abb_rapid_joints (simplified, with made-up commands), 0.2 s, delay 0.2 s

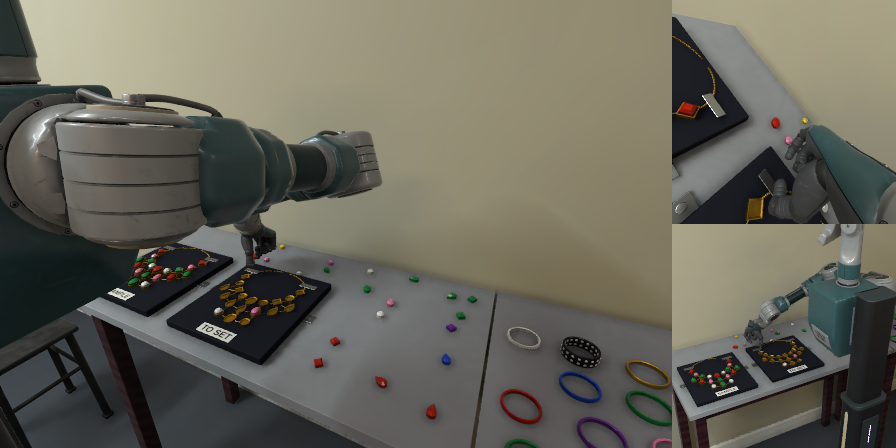R joints 81 8 -111 90 45 -59 82, 516 141 34, -8 -3 -100, 94 34 -8, 17, tips 17 24 106, 17 69 107, 6 43 74, -10 40 66, -22 39 59. Torso joints 721. Base. Camera -107 -435 491, 82 43 -39, 45 -89 -3
MoveAbsJ [80.6,8.3,-110.7,90.3,45.0,-59.1,81.8], v10, fine, tool0;
g_MoveTo 17.4;
Set_thumb [16.7,23.9,106.4];
Set_index [17.0,69.2,107.3];
Set_middle [6.4,43.5,74.0];
Set_ring [-9.7,40.5,65.6];
Set_little [-21.7,39.2,59.5];
Set_torso [721.5];
Set_base [0.0,0.0,0.0];

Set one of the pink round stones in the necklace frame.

MoveAbsJ [78.2,1.0,-109.1,67.5,57.9,-50.4,62.7], v500, fine, tool0;
Set_thumb [16.7,24.1,106.3];
Set_index [17.0,69.3,107.3];
Set_middle [6.4,43.5,73.6];
Set_ring [-9.8,40.5,65.7];
Set_little [-21.5,39.2,59.5];
Set_torso [720.6];
Set_base [0.0,-0.1,0.0];
